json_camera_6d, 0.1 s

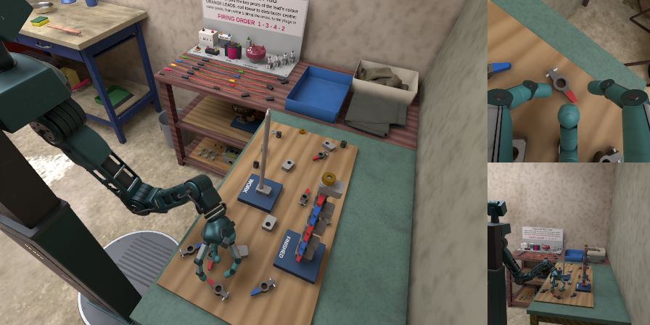R -82 309 775, -10 99 8, -97 -12 22, 47, tips 0 -35 147, 33 19 152, 19 -11 99. Base. Camera 842, 2 -68 -73
{"arm": {"position": [-0.082, 0.309, 0.775], "rotation": [-0.228, 0.053, -0.972, -0.969, -0.115, 0.221], "gripper": 0.047, "thumb": [0.000, -0.035, 0.147], "index": [0.033, 0.019, 0.152], "middle": [0.019, -0.011, 0.099]}, "base": [0.000, 0.000, 0.000]}

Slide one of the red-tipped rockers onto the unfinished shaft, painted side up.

{"arm": {"position": [-0.081, 0.311, 0.775], "rotation": [-0.226, 0.054, -0.973, -0.969, -0.111, 0.219], "gripper": 0.047, "thumb": [0.000, -0.035, 0.146], "index": [0.034, 0.020, 0.153], "middle": [0.019, -0.010, 0.099]}, "base": [0.000, 0.000, 0.000]}
